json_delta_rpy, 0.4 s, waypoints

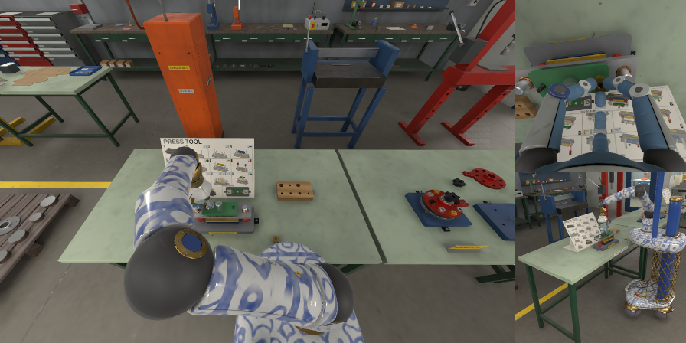R 353 355 1007, 0 0 -100, 60 80 1, 13, tips 0 -15 147, 13 6 146, -12 8 146. Base. Head 0 50. Camera 16 151 1604, 65 0 -76, 0 -100 0

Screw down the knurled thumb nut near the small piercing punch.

{"arm": {"position": {"x": 0.2, "y": 0.4, "z": -5.0}, "rotation": {"roll": -0.1, "pitch": 0.4, "yaw": -55.4}, "grip": 0.11, "thumb": {"thumb_x": 0.0, "thumb_y": -0.7, "thumb_z": -0.6}, "index": {"index_x": -1.3, "index_y": 5.9, "index_z": 2.3}, "middle": {"middle_x": -1.9, "middle_y": 0.0, "middle_z": 2.0}}, "head": {"pan": -0.1, "tilt": 0.0}}
